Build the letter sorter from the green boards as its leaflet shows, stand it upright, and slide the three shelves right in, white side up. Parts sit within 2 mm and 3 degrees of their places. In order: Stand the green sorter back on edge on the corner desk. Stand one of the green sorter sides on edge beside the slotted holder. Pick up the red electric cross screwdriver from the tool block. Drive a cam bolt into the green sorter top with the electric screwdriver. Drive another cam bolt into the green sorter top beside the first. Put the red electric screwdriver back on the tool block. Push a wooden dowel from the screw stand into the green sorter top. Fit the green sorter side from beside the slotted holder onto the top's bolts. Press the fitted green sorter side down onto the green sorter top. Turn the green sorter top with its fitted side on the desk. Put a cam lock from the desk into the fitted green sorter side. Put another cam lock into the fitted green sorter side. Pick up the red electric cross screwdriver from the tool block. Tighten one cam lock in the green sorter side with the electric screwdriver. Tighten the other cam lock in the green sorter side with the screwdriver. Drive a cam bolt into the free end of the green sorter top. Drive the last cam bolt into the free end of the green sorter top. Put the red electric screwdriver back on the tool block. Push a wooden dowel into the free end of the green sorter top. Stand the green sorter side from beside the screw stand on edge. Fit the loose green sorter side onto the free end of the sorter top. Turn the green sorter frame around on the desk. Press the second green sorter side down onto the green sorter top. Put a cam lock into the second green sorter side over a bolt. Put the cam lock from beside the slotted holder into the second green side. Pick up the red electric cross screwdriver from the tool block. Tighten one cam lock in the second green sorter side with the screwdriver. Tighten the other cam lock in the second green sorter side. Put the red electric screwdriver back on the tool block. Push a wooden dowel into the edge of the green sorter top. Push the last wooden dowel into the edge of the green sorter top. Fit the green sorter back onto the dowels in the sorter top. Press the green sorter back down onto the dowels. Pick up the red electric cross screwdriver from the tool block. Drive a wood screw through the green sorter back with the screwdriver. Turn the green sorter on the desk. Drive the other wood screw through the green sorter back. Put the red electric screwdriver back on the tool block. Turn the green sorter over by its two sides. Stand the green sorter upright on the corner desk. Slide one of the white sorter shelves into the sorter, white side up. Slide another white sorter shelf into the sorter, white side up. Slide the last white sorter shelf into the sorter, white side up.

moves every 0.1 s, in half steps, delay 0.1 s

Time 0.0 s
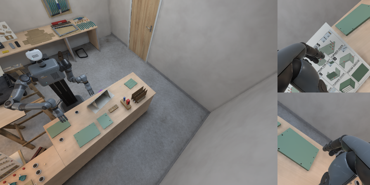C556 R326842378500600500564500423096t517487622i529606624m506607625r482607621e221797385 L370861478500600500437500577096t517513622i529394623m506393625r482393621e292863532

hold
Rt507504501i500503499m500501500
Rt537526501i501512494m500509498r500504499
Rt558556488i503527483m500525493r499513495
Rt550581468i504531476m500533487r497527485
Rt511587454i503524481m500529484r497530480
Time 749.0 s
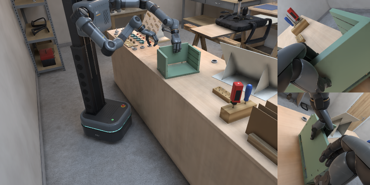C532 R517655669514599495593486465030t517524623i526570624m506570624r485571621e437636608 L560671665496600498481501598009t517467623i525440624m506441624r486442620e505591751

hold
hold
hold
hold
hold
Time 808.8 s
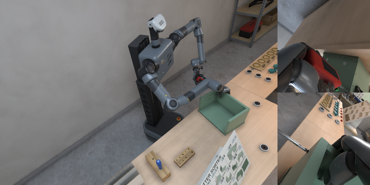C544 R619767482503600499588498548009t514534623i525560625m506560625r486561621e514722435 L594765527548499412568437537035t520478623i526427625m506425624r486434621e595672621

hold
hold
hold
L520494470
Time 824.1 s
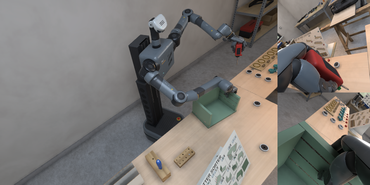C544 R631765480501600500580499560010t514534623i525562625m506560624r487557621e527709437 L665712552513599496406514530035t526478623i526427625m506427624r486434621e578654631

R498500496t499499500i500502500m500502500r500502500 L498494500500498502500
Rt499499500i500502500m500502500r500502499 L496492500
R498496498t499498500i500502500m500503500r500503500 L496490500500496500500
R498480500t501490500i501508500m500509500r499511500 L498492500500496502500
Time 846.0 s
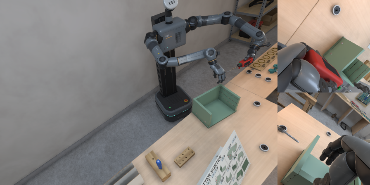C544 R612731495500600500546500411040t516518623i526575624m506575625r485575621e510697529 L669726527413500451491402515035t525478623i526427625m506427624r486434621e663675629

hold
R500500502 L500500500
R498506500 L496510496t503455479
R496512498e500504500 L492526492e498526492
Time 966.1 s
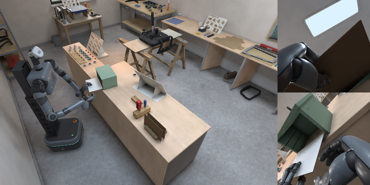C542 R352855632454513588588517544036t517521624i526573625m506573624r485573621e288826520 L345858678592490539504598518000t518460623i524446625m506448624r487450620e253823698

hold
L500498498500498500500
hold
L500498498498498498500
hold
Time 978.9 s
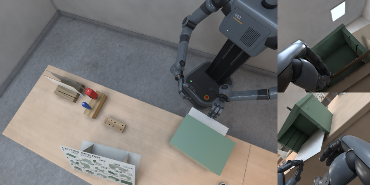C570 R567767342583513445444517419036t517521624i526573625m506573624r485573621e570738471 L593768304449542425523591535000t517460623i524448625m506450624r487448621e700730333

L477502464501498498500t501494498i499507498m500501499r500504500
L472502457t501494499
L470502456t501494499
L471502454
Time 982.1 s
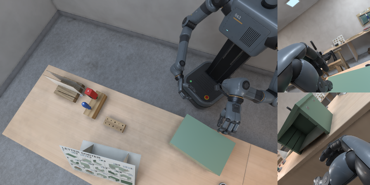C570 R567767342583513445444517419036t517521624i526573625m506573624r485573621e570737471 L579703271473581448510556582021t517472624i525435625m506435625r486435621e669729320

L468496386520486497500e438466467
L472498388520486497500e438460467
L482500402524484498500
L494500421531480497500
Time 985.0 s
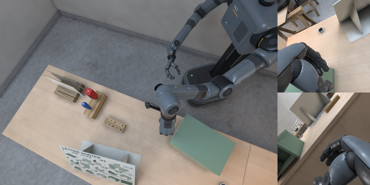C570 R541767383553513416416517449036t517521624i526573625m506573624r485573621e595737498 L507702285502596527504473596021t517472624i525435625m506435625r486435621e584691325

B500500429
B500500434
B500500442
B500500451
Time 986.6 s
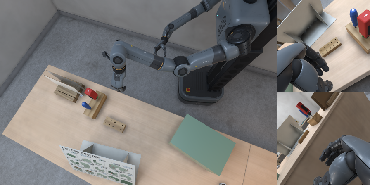C570 R511766423522513403403517480036t517521624i526573625m506573624r485573621e602737515 L448702341511596525535473590021t517472624i525435625m506435625r486435621e531691357

B558500496
B562500496
B564500496
B568500496
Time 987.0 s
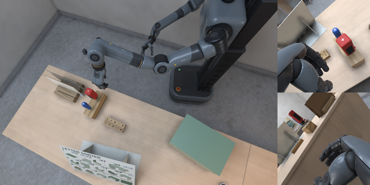C570 R488767427522513403403517481036t517521624i526573625m506573624r485573621e583737518 L424702346511596524536473589021t517472624i525435625m506435625r486435621e511691360

B569500495
B569499495
B569499495
B567500497
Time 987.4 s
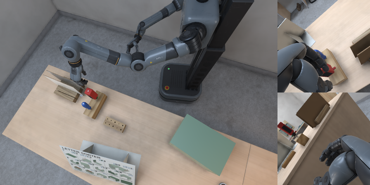C570 R454767434520513403403517482036t517521624i526573625m506573624r485573621e548737523 L388702354512596524538473589021t517472624i525435625m506435625r486435621e472691367

B565500498
B562500497
B559500496
B554500497
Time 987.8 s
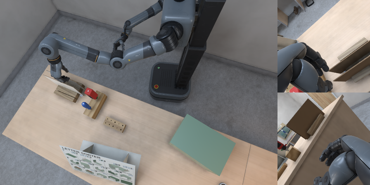C570 R427767438519513403403517483036t517521624i526573625m506573624r485573621e521737527 L360702359512596524538473588021t517472624i525435625m506435625r486435621e444691372

B549500496
B542500497
B536500498
B529500499
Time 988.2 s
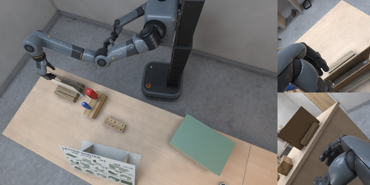C570 R407767442518513403403517484036t517521624i526573625m506573624r485573621e503737530 L340703363512596524539473588021t517472624i525435625m506435625r486435621e425691375

B522500499
B514500499
B506500500
hold
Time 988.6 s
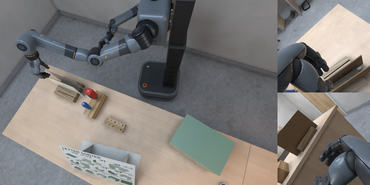C570 R401767444518513402403517484036t517521624i526573625m506573624r485573621e496737531 L333703365512596524539473588021t517472624i525435625m506435625r486435621e418691377

hold
hold
hold
hold
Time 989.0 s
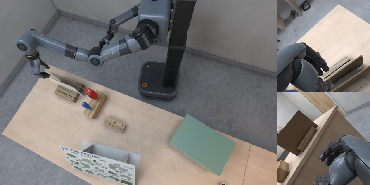C570 R401767444518513402403517484036t517521624i526573625m506573624r485573621e496737531 L334702365512596524539473588021t517472624i525435625m506435625r486435621e418691377

hold
hold
L504512493
L508528486500498500500
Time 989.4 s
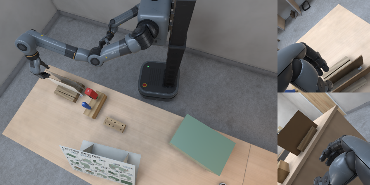C570 R401767444518513403403517484036t517521624i526573625m506573624r485573621e496737531 L334703364512596524539473588021t517472624i525435625m506435625r486435621e419692376

L512542479500496500500
L513548477
L511542481500498500500
L508526486
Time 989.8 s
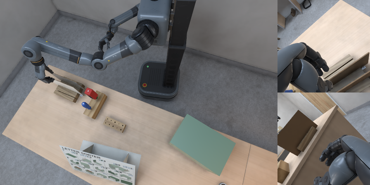C570 R401767443518513403403517484036t517521624i526573625m506573624r485573621e496737531 L337713360511596524537473589021t517472624i525435625m506435625r486435621e422699373

L504512493
hold
hold
L501518498
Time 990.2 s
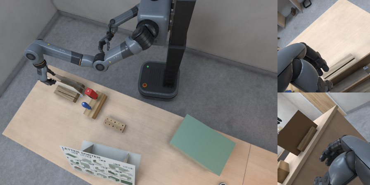C570 R401767443518513403403517484036t517521624i526573625m506573624r485573621e496737531 L337714359511596524537473589021t517472624i525435625m506435625r486435621e423700373

L501536498
L501550498
L502556497
L503558499
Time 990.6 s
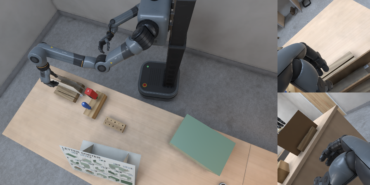C570 R401767443518513403403517484036t517521624i526573625m506573624r485573621e496737531 L337723358512596524537473589021t517472624i525435625m506435625r486435621e424704373

L503560499
L502560501
L502558501
L502548501
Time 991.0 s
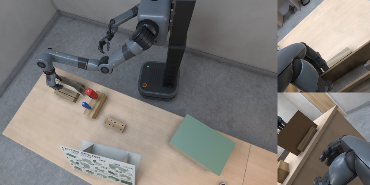C570 R401767443518513403403517484036t517521624i526573625m506573624r485573621e496737531 L338736358512596524537473589021t517472624i525435625m506435625r486435621e428710373

L500536500
L500518500
hold
hold
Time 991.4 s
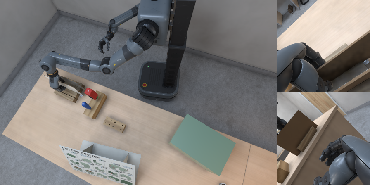C570 R401767443518513403403517484036t517521624i526573625m506573624r485573621e496737531 L338742358511596524537473589021t517472624i525435625m506435625r486435621e429713373

Lt500494500i499505500m500506500r500504500
L500500500
Lt500494500i499506500m500506500r500504500
Lt500495500i499506500m500506500r500504500
Lt500495500i499506500m500506500r500504500
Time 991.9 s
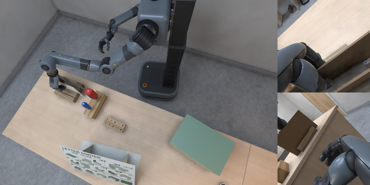C570 R401767443518513403403517484036t517521624i526573625m506573624r485573621e496737531 L338742358511596524537473589009t517466624i525440625m506441625r486439621e429713373

Lt500495500i499506500m500506500r500504500
Lt500492497i500506498m500504498r501506500
Lt503475488i499516492m500509494r501507500
Lt506461476i498525486m500514491
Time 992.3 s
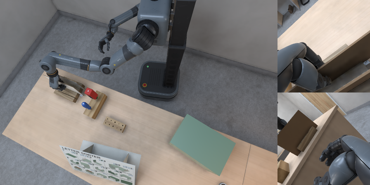C570 R401767443518513403403517484036t517521624i526573625m506573624r485573621e496737531 L338742358511596524537474589000t517461623i524445625m506444626r487445621e429713373

Lt507458472i498527484m500516491r501508497
Lr501509496
Lt508459473
Li498526485
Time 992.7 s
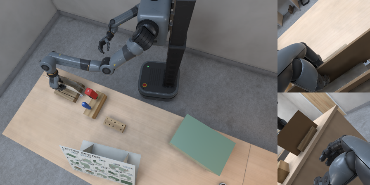C570 R401767443518513403403517484036t517521624i526573625m506573624r485573621e496737531 L337743358511597524538474589000t516459622i524446624m506445624r487446622e429713373

Lr501509496
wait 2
L503492504499500502500
L503480504491500504500
L503466504483500506500
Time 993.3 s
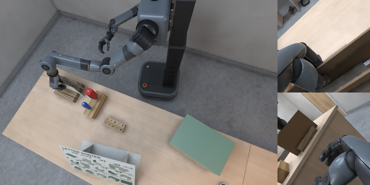C570 R401767443518513403403517484036t517521624i526573625m506573624r485573621e496737531 L338742358510597521538477589000t516459622i524446624m506445624r487446622e430714373

L502458505478500511500
L502462505478500511500
L503470504482500508500
L502480501488500505500t509460474r501510495
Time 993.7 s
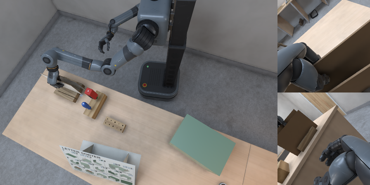C570 R401767444518513403403517484036t517521624i526573625m506573624r485573621e496737531 L337735359504600507540492591000t516459622i524446624m506445624r487446621e431715373

L500490500495500502500
Lt508462475i498529484
hold
hold
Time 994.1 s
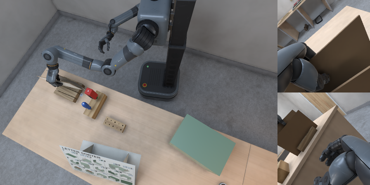C570 R401767444518513403403517484036t517521624i526573625m506573624r485573621e496737531 L337732359502600501540498592000t517458621i524444625m506446624r487449620e432715372

L503488490490498506500
L507474479478494511500e510504478
L511460467463492516500
L516450459452490521500
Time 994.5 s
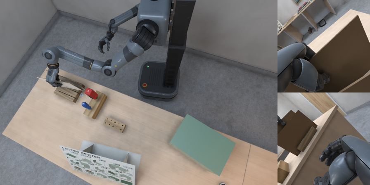C570 R401767444518513403403517484036t517521624i526573625m506573624r485573621e496737531 L338730356498600493538507592000t518457621i524444625m506446624r487449620e433716370

L520446465447492525500
L520446477446496527500
L524448490446500527500t507463477i498530483r500506497
L527450501447502530500
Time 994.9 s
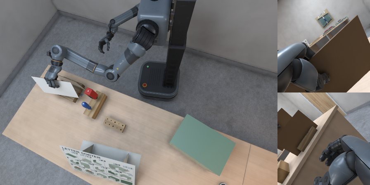C570 R401767443518513403403517484036t517521624i526573625m506573624r485573621e496737531 L341718347482588455528548583000t518457621i524444625m506446624r487449620e438718362

L530456517447508530500
L534462529447514530500e536500452
L540472543448520531500e540498449
L547484554452524528500e543498453
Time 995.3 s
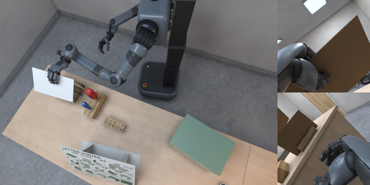C570 R401767444518513403403517484036t517521624i526573625m506573624r485573621e496737531 L348706351459552425516585550000t518457621i524444625m506446624r487449620e448719350

L557496566455530527500e545496452
L564506570456534526500e547490453
L571518574459538523500e547486453
L579526576464542519500
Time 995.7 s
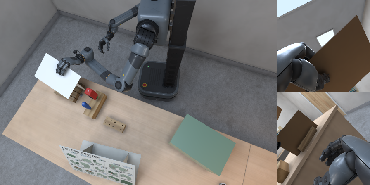C570 R401767444518513403403517484036t517521624i526573625m506573624r485573621e496737531 L358704364437519425507598519000t518457621i524444625m506446624r487449620e456718343

L586534571469544515500
L589538566474544510500
L593538559480542507500
L596538554484542505500
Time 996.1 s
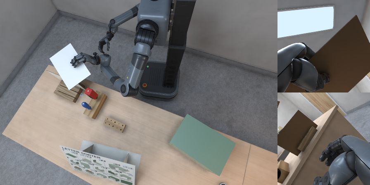C570 R401767443518513403403517484036t517521624i526573625m506573624r485573621e496737531 L379711383412494452497600493000t518457621i524444625m506446624r487449620e468713332

L591534547487540502500e527470472
L582530537490534501500e520472477
L561522525493524501500
L539514517496516500500
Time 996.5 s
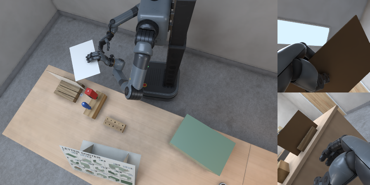C570 R401767443518513403403517484036t517521624i526573625m506573624r485573621e496737531 L398719393403490479493599486000t518457621i524444625m506447624r487449620e473707327

L517508507497508501500t506464478i497531482m500513493r501507496
L503502502
L498500499500500500500
hold
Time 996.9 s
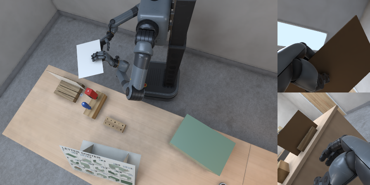C570 R401767443518513403403517484036t517521624i526573625m506573624r485573621e496737531 L401720395402489484492598484000t518457621i524444625m506447624r487449620e474707326

L500498500
B496500500
B489500501
B480500501
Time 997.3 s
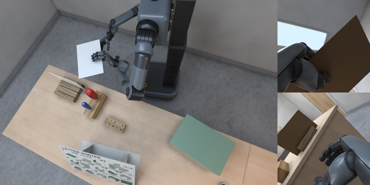C570 R403767443518513403403517484036t517521624i526573625m506573624r485573621e498737531 L403720395402490484492598484000t518457621i524444625m506447624r487449620e476707326

B472500502
B464500503
B458500503
B452500503
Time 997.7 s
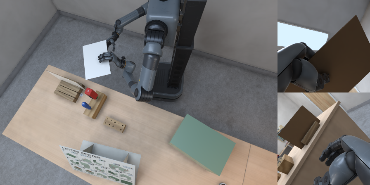C570 R415767441519513403403517484036t517521624i526573625m506573624r485573621e508737529 L416720392402489484492598484000t518457621i524444625m506447624r487449620e487707324

B446500504
B441500505
B436500505
B434500505
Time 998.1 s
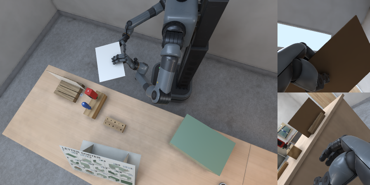C570 R443767435520513403403517482036t517521624i526573625m506573624r485573621e537737524 L444720387402489482492598484000t518457621i524444625m506447624r487449620e518707319

B432499505
B430499505
B430500503
B431500502
